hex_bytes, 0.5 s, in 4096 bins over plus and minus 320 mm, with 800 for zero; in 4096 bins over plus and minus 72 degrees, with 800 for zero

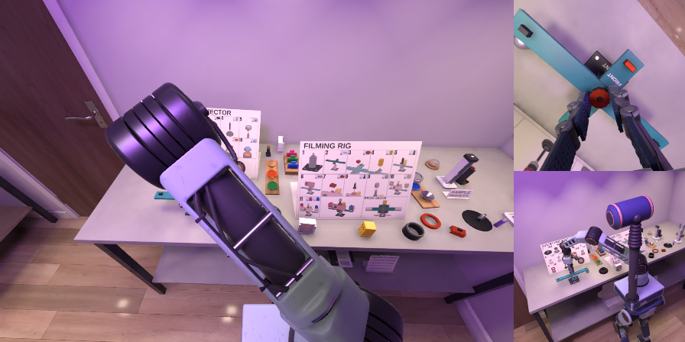R -235 587 469, 0 100 0, -55 0 -84, 29. Base. Head 0 46. Camera 695, 0 72 70, 100 0 0

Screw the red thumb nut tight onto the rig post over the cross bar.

8008027FF7FF7FA2A9B7D800800800800800
